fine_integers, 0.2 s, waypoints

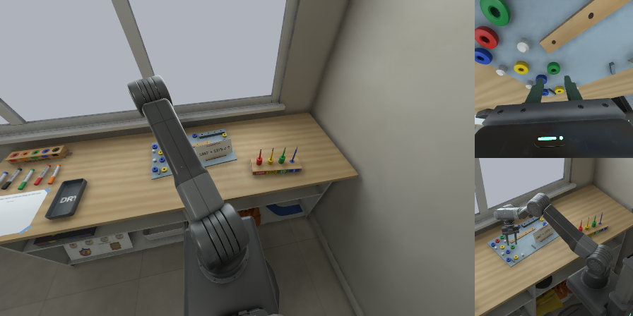R 633 220 57, -39 17 -91, -41 -91 1, 42. Base. Head -11 49. Camera -90 -14 764, 64 -13 -76, -20 -98 0
63290,22003,5669,-29196,6321,6527,4183,0,0,0,-1999,8540

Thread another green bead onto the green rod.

63253,21993,4977,-29177,6319,6477,4183,3,0,2,-1997,8539
